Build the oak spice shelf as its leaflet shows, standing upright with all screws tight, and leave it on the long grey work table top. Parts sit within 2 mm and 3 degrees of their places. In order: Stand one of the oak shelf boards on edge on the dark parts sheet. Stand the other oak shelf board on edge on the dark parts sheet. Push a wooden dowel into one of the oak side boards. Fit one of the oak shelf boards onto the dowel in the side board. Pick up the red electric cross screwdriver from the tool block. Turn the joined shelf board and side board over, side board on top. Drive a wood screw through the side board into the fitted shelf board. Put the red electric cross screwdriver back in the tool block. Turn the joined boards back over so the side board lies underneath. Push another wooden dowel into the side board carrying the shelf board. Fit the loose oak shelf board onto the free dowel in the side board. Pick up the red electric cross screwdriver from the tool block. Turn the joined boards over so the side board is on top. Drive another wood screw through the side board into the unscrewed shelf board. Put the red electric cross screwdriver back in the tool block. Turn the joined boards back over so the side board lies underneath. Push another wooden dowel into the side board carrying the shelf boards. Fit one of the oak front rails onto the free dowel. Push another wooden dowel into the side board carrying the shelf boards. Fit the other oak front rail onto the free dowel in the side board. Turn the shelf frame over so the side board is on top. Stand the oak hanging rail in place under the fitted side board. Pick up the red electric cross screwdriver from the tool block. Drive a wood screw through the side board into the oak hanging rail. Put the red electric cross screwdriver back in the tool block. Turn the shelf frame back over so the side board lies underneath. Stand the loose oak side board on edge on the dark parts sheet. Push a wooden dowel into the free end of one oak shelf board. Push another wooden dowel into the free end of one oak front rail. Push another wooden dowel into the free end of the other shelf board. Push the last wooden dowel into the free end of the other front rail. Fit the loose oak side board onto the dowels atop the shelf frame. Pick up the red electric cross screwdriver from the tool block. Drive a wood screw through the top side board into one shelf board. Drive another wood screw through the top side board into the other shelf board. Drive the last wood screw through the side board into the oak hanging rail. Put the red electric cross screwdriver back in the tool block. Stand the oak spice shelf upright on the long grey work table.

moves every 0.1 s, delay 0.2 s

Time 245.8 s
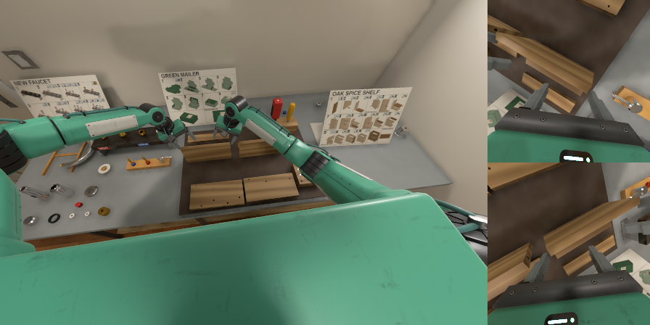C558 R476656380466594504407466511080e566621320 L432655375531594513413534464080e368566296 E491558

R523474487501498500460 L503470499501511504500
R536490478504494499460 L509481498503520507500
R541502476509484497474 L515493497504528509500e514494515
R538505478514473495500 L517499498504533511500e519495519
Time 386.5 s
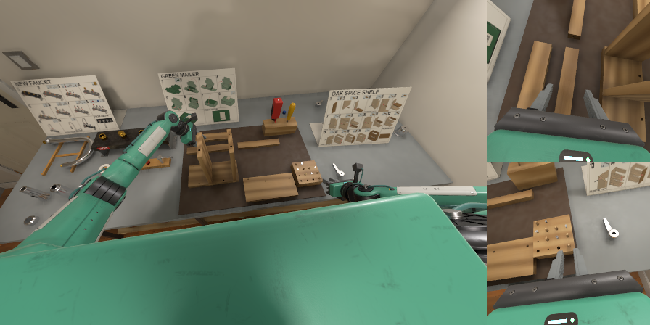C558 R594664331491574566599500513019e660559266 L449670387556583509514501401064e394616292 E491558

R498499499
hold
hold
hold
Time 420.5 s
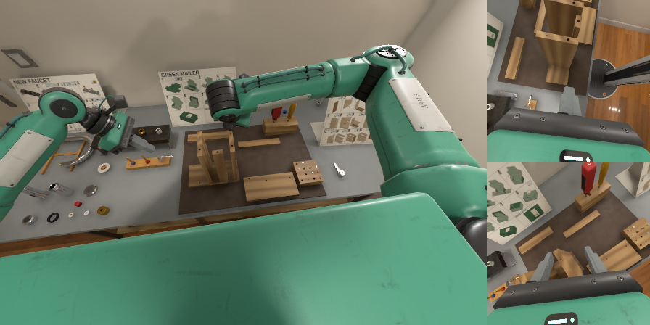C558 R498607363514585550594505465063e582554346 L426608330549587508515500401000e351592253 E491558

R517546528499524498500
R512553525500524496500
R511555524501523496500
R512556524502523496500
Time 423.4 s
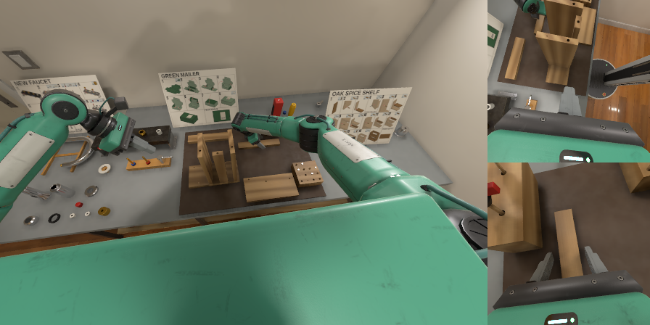C558 R529684398557582507513499401063e558597337 L426609330549587507515500401000e350592253 E491558

R503502499
hold
hold
R503502499499501501460
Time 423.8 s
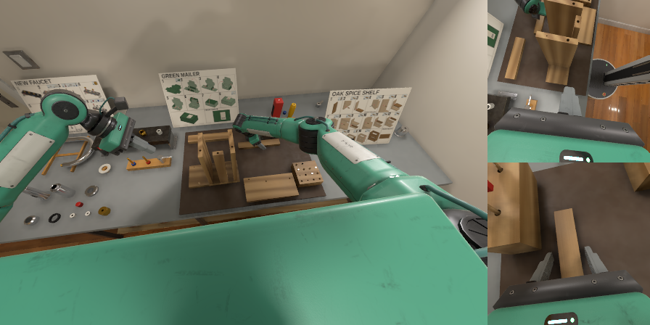C558 R530685399557582508514500401063e559598337 L426609330549587508515500401000e350592253 E491558

R503502498499501501460
R502502497499500500460
R502502497500500500490
R502502497500500500490
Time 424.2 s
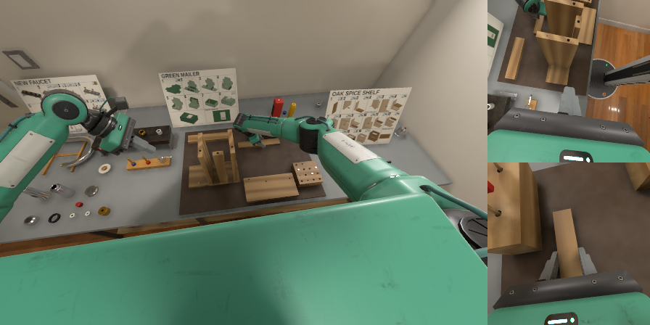C558 R530685399557582508513500401039e559598337 L426609330549587507515500401000e350592253 E491558

R502502497499500500490
hold
hold
hold
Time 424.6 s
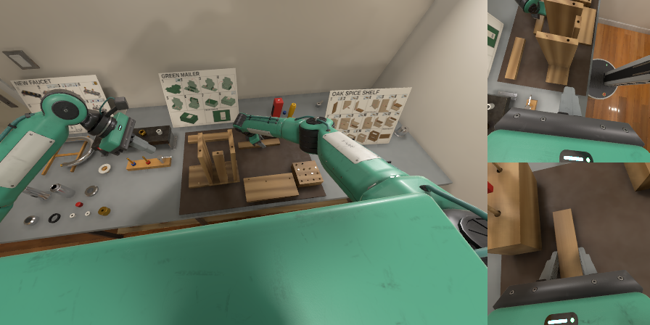C558 R530685399557582508513500401039e559598337 L426609330549587507515500401000e350592253 E491558

hold
R502491497
R502478497
R500459496
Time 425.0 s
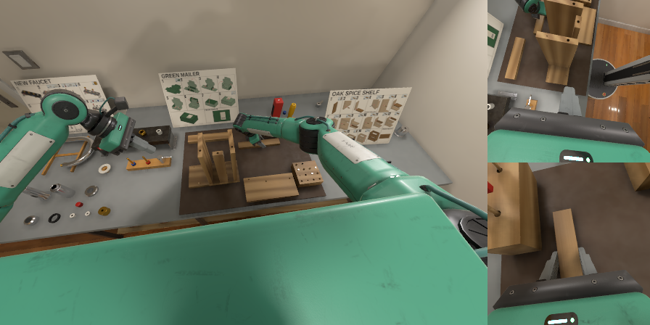C558 R530685399557582507513500401039e559598337 L426609330549587507515500401000e350592253 E491558

R498447492e521473511
R496441486501501500500e522471510
R495441481502502500500e522474507
R494441480505504502500e523475505
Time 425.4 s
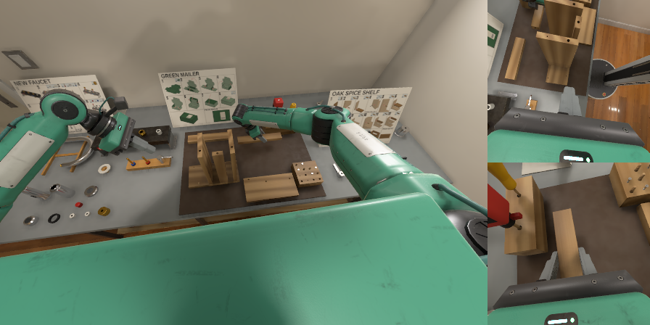C558 R529668397556582508513500401039e567590340 L426609330549587507515500401000e350591252 E491558

R493441480508506505500e523473505
R492441481512508507500e522460506
R492441481515510508500e519451506
R492440481515511509500e517446504
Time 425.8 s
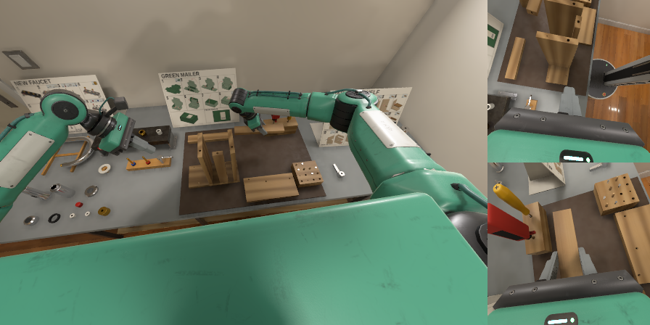C558 R526643388553584513507511401039e579579343 L426609330549587507515500401000e350591252 E491558

R492440481515511510500e513444502
R493440481516511509500e511448499
R493440481516511509500e507452497
R492441481516511510500e506448494
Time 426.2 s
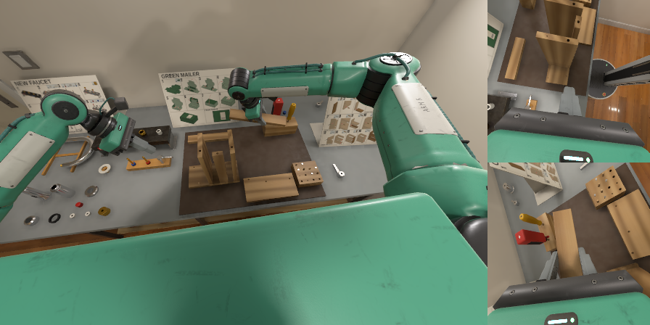C558 R522619381544586526490533406039e586557344 L426609330549587507515500401000e350592253 E491558

R489445480516511511500e503452493
R478463471514510512500e490469497
R465484461513510513500e477477501
R458497457512510514500e468488505
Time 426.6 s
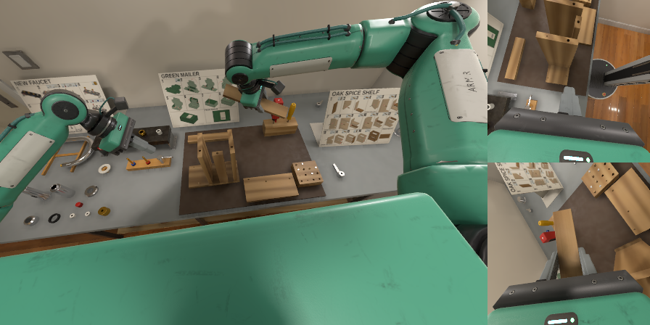C558 R518595373536585540469551420039e589536342 L426609330549587507515500401000e350592253 E491558

R456498456512510515500e463496506
R456499456512510515500e457490504
R458499456512509515500e452486501
R458497455512509515500e446478496
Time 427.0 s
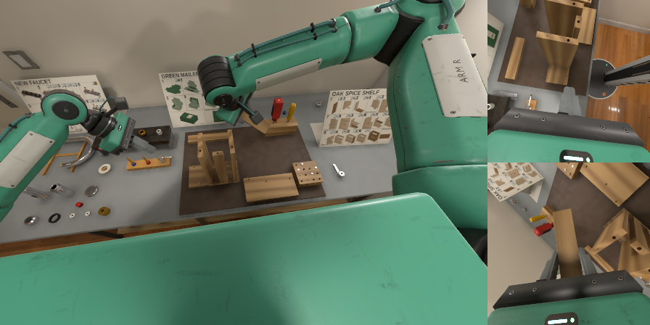C558 R500594355525583551447555436039e578530343 L426609330549587507515500401000e350592253 E491558

R458498455512510516500e442481493
R458498455511509516500e438478486
R458499457510509517500e440484484
R461504461509508518500e444498485
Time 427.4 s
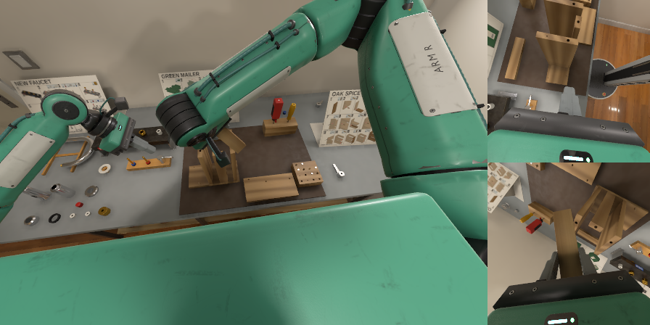C558 R481593336515577562427551454039e554522342 L426609330549587507515500401000e350592253 E491558

R465513467509508518500
R472528479508507519500
R478542491507506519500
R482552499507506520500
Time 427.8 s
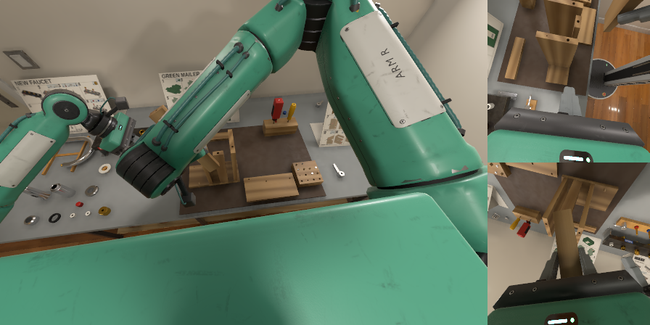C558 R465597321504570571411536470039e530520336 L426609331549587507515500401000e351592254 E491558

R484556502507506520500
R484557502506506518500
R485557502505505515500e486561499
R486556502504502510500e499574501
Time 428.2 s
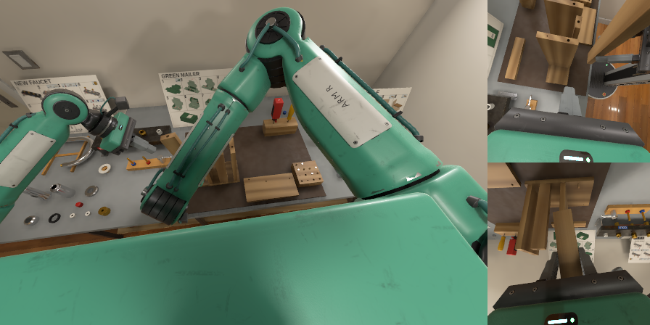C558 R456620321492562578402511481039e517537335 L426609331549587507515500401000e351592253 E491558

R488554503e507576499
R493544505500500501500e511561498
R497531506e511543497
R500520505e511528499
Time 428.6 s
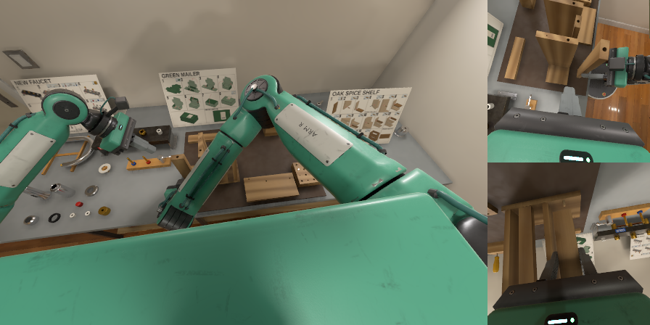C558 R449643322488557581401501485039e515565334 L426609331549587507515500401000e351592253 E491558

R501511504e508518499
Re505509500
hold
hold
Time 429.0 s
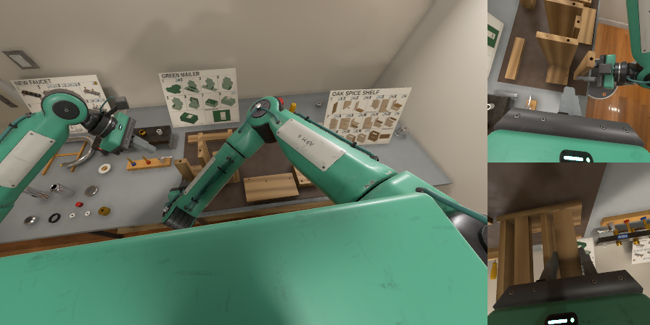C558 R449651324488557581401501485039e518579333 L426609330549587507515500401000e351592253 E491558

hold
Re506509500
R501499499e516527498
Re523540495
R502499500501500501500e524544492
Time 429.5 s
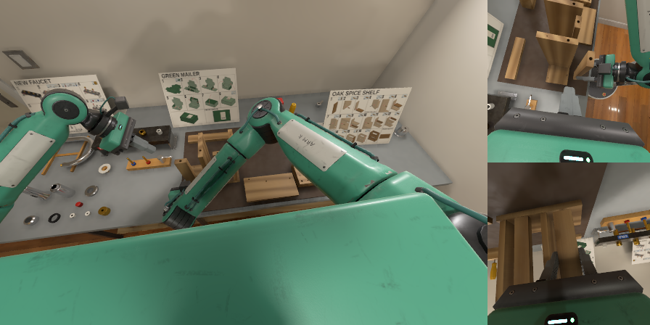C558 R449651324488558581401501485039e520581333 L426609331549587507515500401000e351592253 E491558

Re522543488
Re521542485
Re519541481
R501499499e518540479
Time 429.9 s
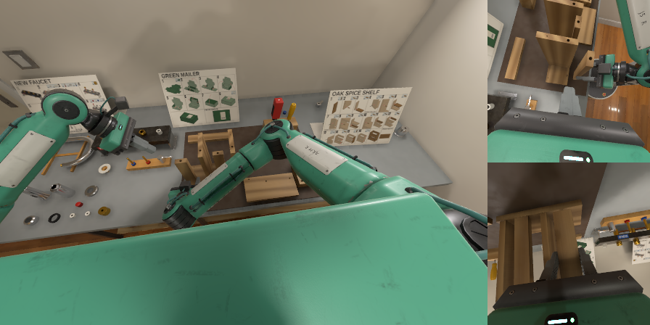C558 R449651325488557581401500485039e530598330 L426609330549587507515500401000e351592253 E491558

Re516538476
Re514537473
R501498499e512536470
Re511534468
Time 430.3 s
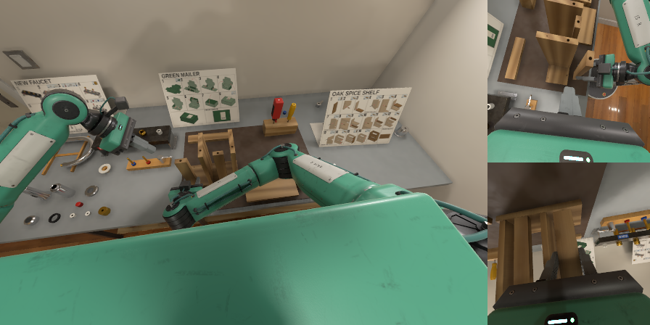C558 R449651325488558581401501485039e538616322 L426609330549587507515500401000e351592253 E491558

Re509532465
Re505523473
hold
hold
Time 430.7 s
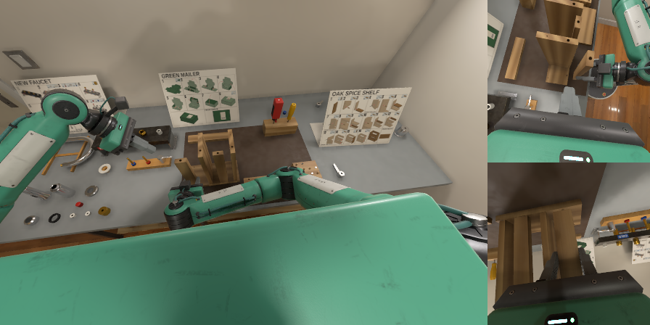C558 R449651325488558581401501485039e543630308 L426609331549587507515500401000e351592253 E491558

R501499500
hold
hold
R501499502
